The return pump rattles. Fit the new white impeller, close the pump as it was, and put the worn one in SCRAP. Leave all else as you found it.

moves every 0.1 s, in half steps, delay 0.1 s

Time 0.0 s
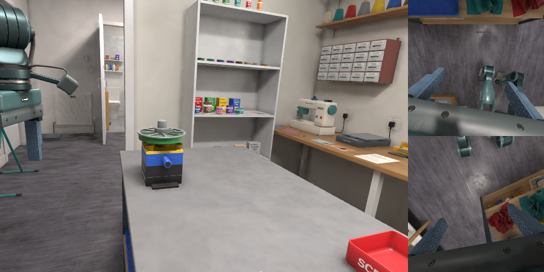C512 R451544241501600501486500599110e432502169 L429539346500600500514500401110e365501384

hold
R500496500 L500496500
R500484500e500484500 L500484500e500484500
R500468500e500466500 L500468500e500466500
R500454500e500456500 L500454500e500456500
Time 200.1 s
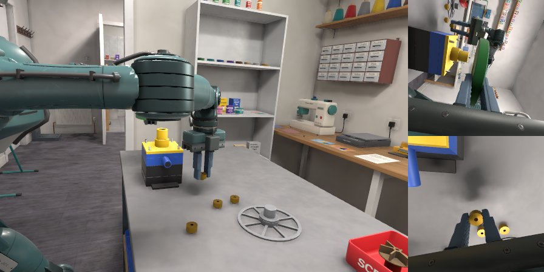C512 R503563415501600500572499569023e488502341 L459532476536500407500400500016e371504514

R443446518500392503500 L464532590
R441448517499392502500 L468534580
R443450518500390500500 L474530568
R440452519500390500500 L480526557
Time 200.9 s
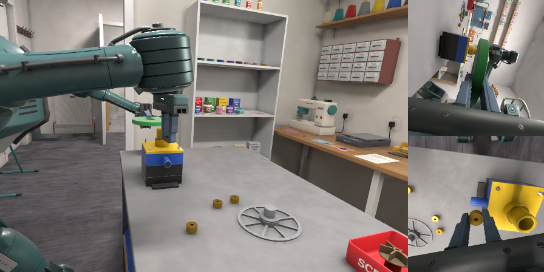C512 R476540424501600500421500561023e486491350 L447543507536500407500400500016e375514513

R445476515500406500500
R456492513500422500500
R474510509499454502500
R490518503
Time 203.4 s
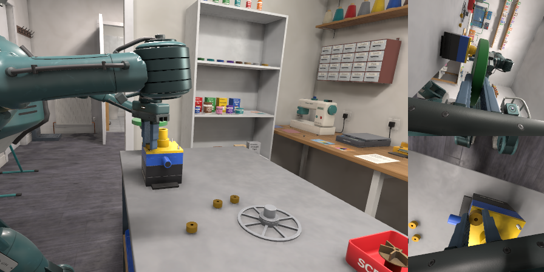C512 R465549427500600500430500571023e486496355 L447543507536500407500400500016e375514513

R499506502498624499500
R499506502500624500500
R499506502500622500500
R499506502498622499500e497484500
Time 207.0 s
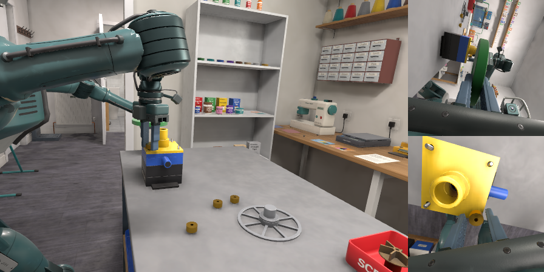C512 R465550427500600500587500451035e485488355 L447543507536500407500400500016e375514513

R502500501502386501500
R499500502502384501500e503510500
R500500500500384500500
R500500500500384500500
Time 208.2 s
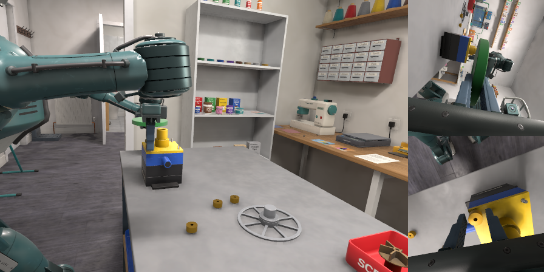C512 R465550427500600500463500593035e486496355 L447543507536500407500400500016e375514513

R500500500500410500465
R500502500500456500500
hold
hold
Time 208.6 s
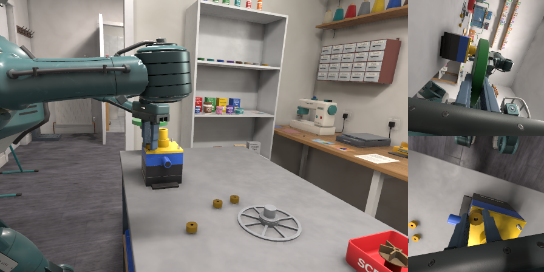C512 R465550427500600500422500562023e486497355 L447543507536500407500400500016e375514513

hold
hold
R497500500500526500500
R497500500500570500500e500490497
R497500500500602500500
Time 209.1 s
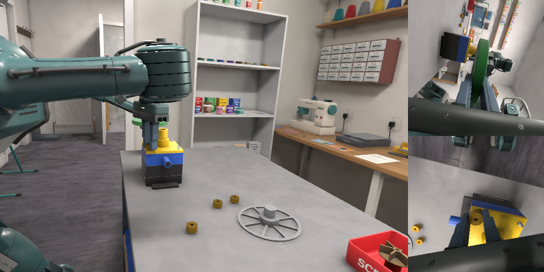C512 R465550427500600500439500579023e486497355 L447543507536500407500400500016e375514513

R497500500500614500500
R499500502500618500500
R499500502500618500500e497484500
R499500502498618499500
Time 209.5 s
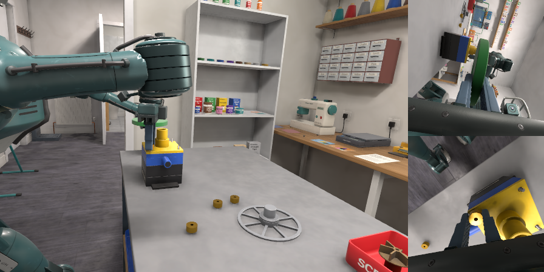C512 R465550427500600500508500600023e486495355 L447543507536500407500400500016e375514513

R499500502498616499500
R499500502498616499500
R499500502498616499500
R499500502498616499500
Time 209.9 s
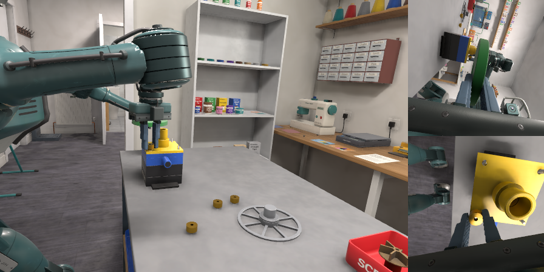C512 R465550427500600500587500550023e485492354 L447543507536500407500400500016e375514513

R499500502498616499500
R499500502500616497500e495480504
R499500502500616497500
R499500502501616498500
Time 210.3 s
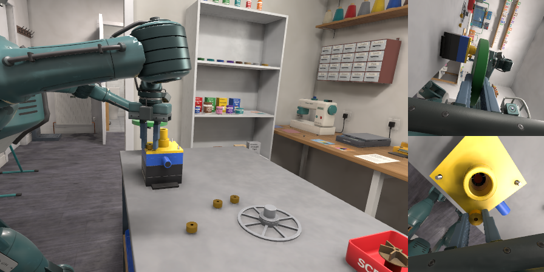C512 R465550427500600500597500478023e485490355 L447543507536500407500400500016e375514513

R499500502500616497500
R499500502500616497500
R499500502500616497500e493478503
R499500502498616499500
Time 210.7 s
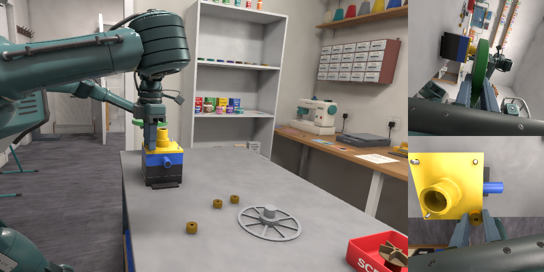C512 R465550427500600500537500407023e484486355 L447543507536500407500400500016e375514513

R499500502498616499500
R500500500498616499500
R500500500498616499500
R500500500498590499500
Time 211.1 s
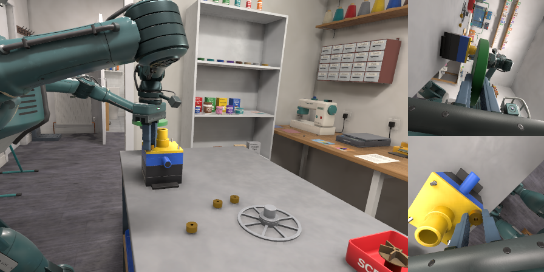C512 R465550427500600501463501407023e483483355 L447543507536500407500400500016e375514513

R500500500498544499500
hold
hold
R500500500498500499512
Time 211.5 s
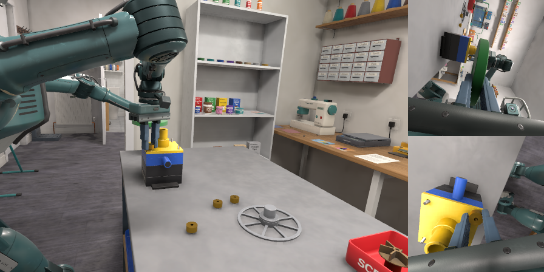C512 R465550427500600501437501422023e482481355 L447543507536500407500400500016e375514513

hold
hold
hold
R500500500500492500500
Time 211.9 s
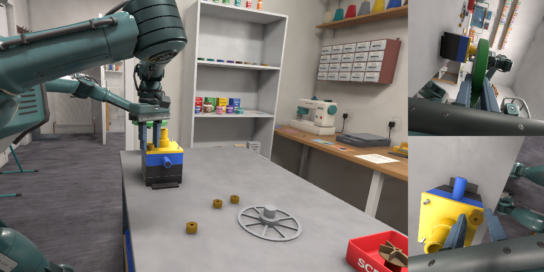C512 R465550427500600500437500422035e482481355 L447543507536500407500400500016e375514513

R500500500500452500500e500500500
R500500500499410502500
R500500500499388502500
R500500500502384501500
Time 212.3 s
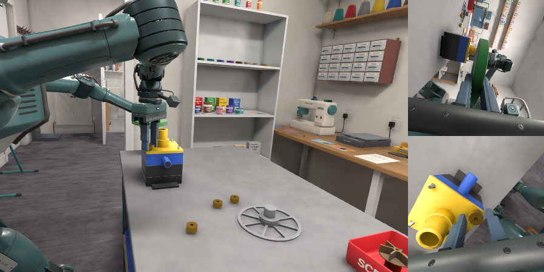C512 R465550427500600500488500401035e483483355 L447543507536500407500400500016e375514513

R500500500502384501500
R500500500500386500500
R500500500500384500500
R500500500499384502500
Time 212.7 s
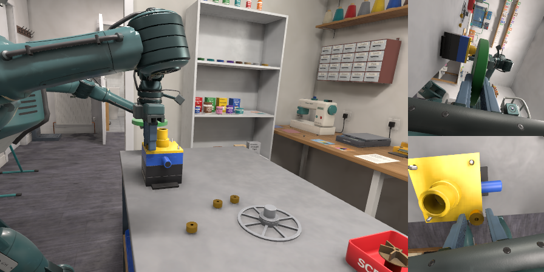C512 R465550427500600500567500426035e484487355 L447543507536500407500400500016e375514513

R500500500500384500500e503510500
R500502500502384501500
R500500500500384503500
R500500500499384502500
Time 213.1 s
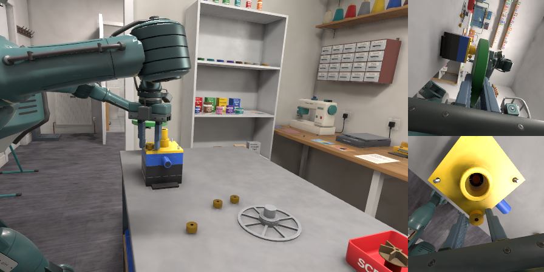C512 R465550427500600500600500502035e485490355 L447543507536500407500400500016e375514513

R500500500500384500500
R500500500500384500500e502508497
R500500500502386501500
R500500500500386500500
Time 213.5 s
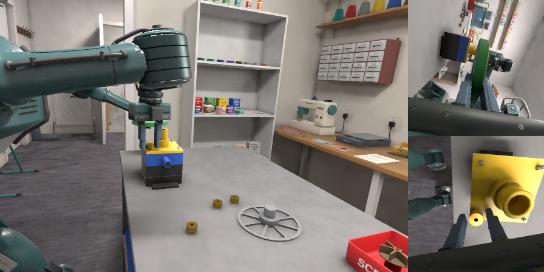C512 R465550427500600500572500570035e486492355 L447543507536500407500400500016e375514513

R500500500500384500500
R500500500499384502500
R500500500499384502500e500506503
R500502500500384500500
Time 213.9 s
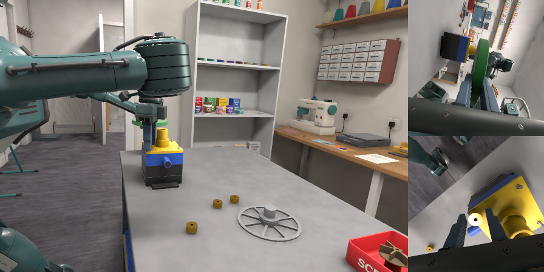C512 R465550427500600500494500600035e486495355 L447543507536500407500400500016e375514513

R500500500502384501500
R500500500499392502465
R500500500500432500500
hold
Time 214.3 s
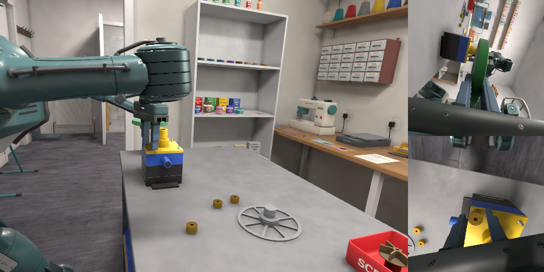C512 R465550427500600500425500566030e486497355 L447543507536500407500400500016e375514513

hold
hold
hold
R499500502500508500500
R499500502500548500500
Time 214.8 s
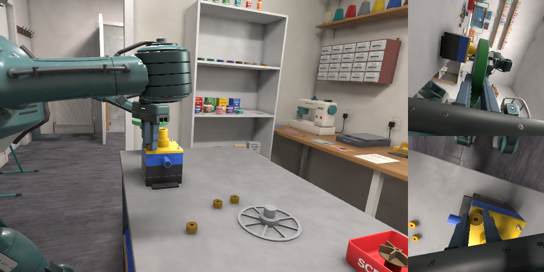C512 R465550427500600500422500563023e486497355 L447543507536500407500400500016e375514513

R499500502500590500500e498486499
R499500502500612500500
R499500502500616500500
R499500502500616500500
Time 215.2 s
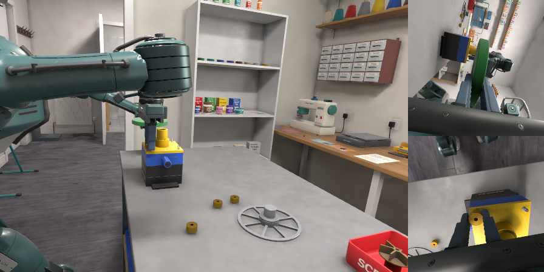C512 R465550427500600500466500594023e486495355 L447543507536500407500400500016e375514513

R499500502500616500500
R499500502498616499500
R499500502498616499500
R499500502498616499500e496482502
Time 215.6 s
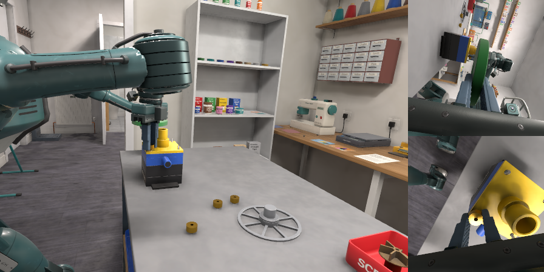C512 R465550427500600500549500587023e486494355 L447543507536500407500400500016e375514513

R499500502498616499500
R499500502498616499500
R499500502501616498500
R499500502501616498500
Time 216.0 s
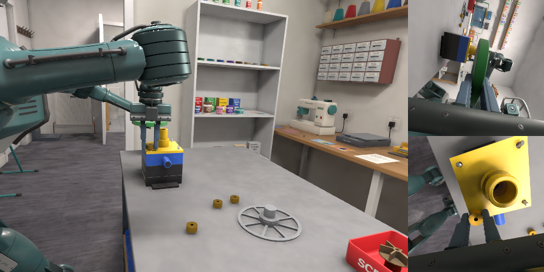C512 R465550427500600500598500520023e485491355 L447543507536500407500400500016e375514513

R499500502498616499500
R499500502498616499500
R499500502500616497500e494478501
R499500502500616497500
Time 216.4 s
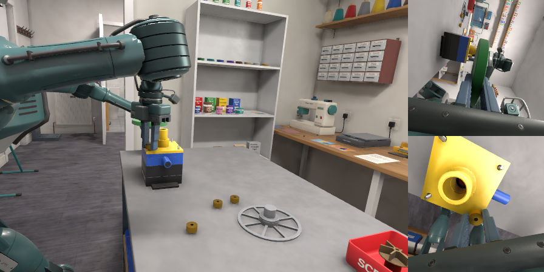C512 R465550427499600500572501431023e484487354 L447543507536500407500400500016e375514513

R499500502500616497500
R499500502498616499500
R499500502498616499500
R500500500498616499500e491476506
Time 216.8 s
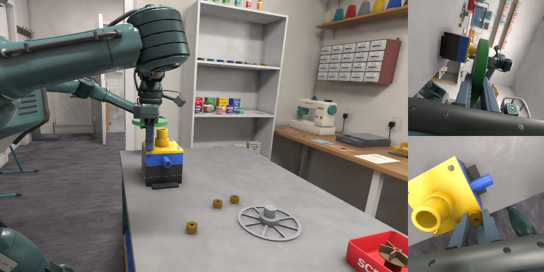C512 R465550427500600501495501400023e483484355 L447543507536500407500400500016e375514513

R500500500498608499500
R500500500498568499500
hold
hold
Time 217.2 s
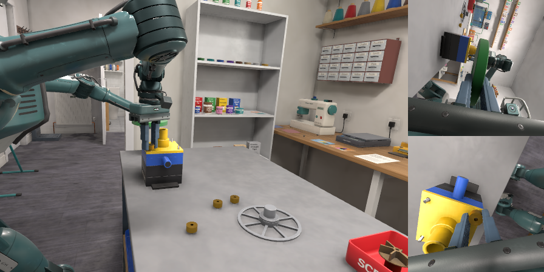C512 R465550427500600501439501421023e482481355 L447543507536500407500400500016e375514513

hold
R500500500498500499512
hold
hold
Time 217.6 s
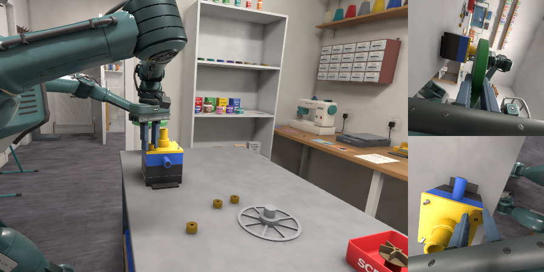C512 R465550427500600500437501422033e482481355 L447543507536500407500400500016e375514513

hold
R500500500500474500500
R500500500499428502500
R500500500499396502500
